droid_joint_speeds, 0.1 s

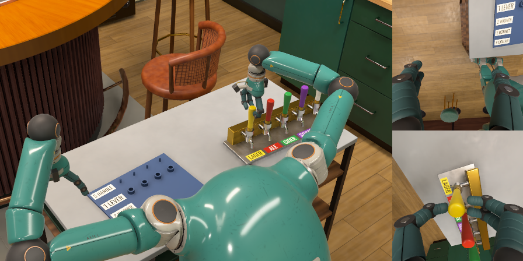R joints 101 87 -66 97 -79 95 -136, 503 -357 180, 0 0 -100, 99 -16 0, 30, tips 0 -24 129, 12 23 131, -12 23 131. L joints 133 124 -75 123 -58 116 -56, 276 421 307, -1 -1 -100, 0 -100 1, 126, tips 0 75 145, 12 -74 147, -12 -74 147. Torso joints 414. Base. Camera -745 634 1335, 67 -41 -62, -50 -87 4

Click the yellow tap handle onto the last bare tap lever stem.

[0.17, -0.02, 0.10, -0.03, 0.08, 0.24, 0.06, 0.72, 0.000, -0.041, 0.000, 0.000, 0.035, 0.002, 0.000, 0.035, 0.002, 0.00, 0.00, 0.00, 0.00, 0.00, 0.00, 0.00, 0.00, 0.000, 0.000, 0.000, 0.000, 0.000, 0.000, 0.000, 0.000, 0.000, 0.000, 0.000, 0.000, 0.00]
